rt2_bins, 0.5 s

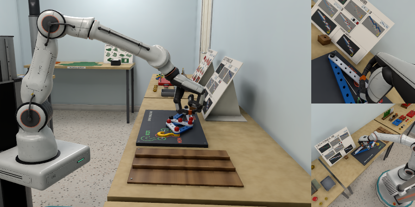R 593 350 35, 5 3 -100, 85 53 6, 4, tips 25 47 155, 26 82 157, 9 63 90, -14 61 81, -32 59 73. Base. Camera 937 -797 372, -40 89 -24, 91 41 1

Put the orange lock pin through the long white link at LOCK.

0 128 128 118 128 128 128 245 127 123 130 127 132 130 128 128 128 128 128 128 128 128 128 128 128 128
